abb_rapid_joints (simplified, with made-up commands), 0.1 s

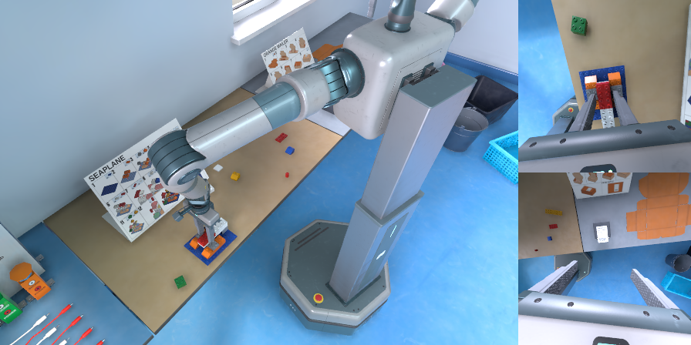R joints -4 124 8 123 121 -75 33, 414 -437 550, 0 0 -100, 0 -100 0, 128. L joints 52 93 -117 112 -127 31 -36, 204 588 68, 0 0 -100, 97 25 0, 41. Torso joints 886. Base. Camera -468 846 1168, 54 -40 -74, -59 -80 0
T_ROB_R: MoveAbsJ [-4.0,124.0,8.2,123.0,120.9,-74.7,32.6], v10, fine, tool0;
T_ROB_R: g_MoveTo 128.0;
T_ROB_L: MoveAbsJ [51.6,93.0,-117.4,112.1,-127.1,31.0,-35.7], v10, fine, tool0;
T_ROB_L: g_MoveTo 41.4;
Set_torso [886.4];
Set_base [0.0,0.0,0.0];

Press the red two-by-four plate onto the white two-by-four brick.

T_ROB_R: MoveAbsJ [-4.2,124.0,8.3,123.0,120.9,-74.6,32.6], v10, fine, tool0;
T_ROB_L: MoveAbsJ [52.9,92.8,-114.8,118.5,-130.6,38.0,-34.7], v300, fine, tool0;
Set_base [0.0,-0.1,0.0];
